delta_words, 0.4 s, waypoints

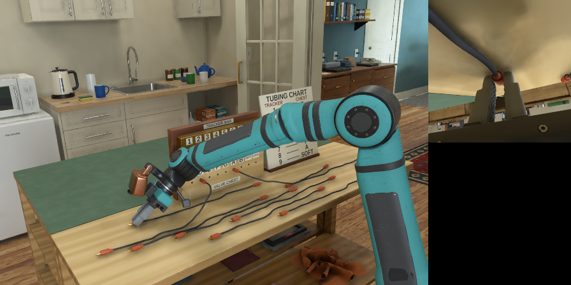R -256 552 1006, -68 67 -29, 39 0 -92, 12. Base. Camera 568, -1 30 95, 100 4 0

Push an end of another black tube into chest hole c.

R up 11 near 1 tipaway 0 close 12 B500499500
